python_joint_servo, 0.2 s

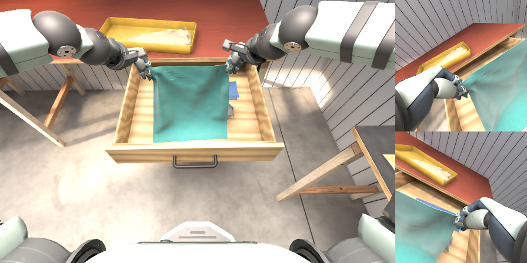R joints 131 27 49 98 37 0 -1, 598 -96 974, 5 37 -93, 99 -14 0, 0, tips 15 38 105, 19 44 106, 4 34 103, -10 39 102. L joints 131 40 52 103 40 0 -14, 574 143 974, 2 -37 -93, -100 -4 0, 0, tips 12 -40 104, 19 -43 106, 3 -40 106, -11 -38 102. Torso joints 651. Base. Head 0 58. Camera 124 0 1370, 53 0 -85, 0 -100 0
right.servo_j([2.291, 0.467, 0.849, 1.706, 0.653, 0.005, -0.023])
right.gripper.move(0.000)
right.move_thumb(0.015, 0.038, 0.105)
right.move_index(0.019, 0.044, 0.106)
right.move_middle(0.004, 0.034, 0.103)
right.move_ring(-0.010, 0.039, 0.102)
left.servo_j([2.286, 0.692, 0.910, 1.804, 0.697, -0.008, -0.248])
left.gripper.move(0.000)
left.move_thumb(0.012, -0.040, 0.104)
left.move_index(0.019, -0.043, 0.106)
left.move_middle(0.003, -0.040, 0.106)
left.move_ring(-0.011, -0.038, 0.102)
torso.move(0.651)
base.move(0.000, 0.000, 0.000)
head.move(-0.001, 1.011)

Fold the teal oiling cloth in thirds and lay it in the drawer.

right.servo_j([2.279, 0.461, 0.846, 1.682, 0.639, -0.002, -0.041])
right.move_thumb(0.019, 0.078, 0.077)
right.move_index(0.014, 0.016, 0.090)
right.move_middle(0.005, 0.026, 0.098)
left.servo_j([2.277, 0.684, 0.908, 1.792, 0.694, -0.004, -0.244])
left.move_thumb(0.019, -0.077, 0.078)
left.move_index(0.015, -0.017, 0.091)
left.move_middle(0.004, -0.027, 0.097)
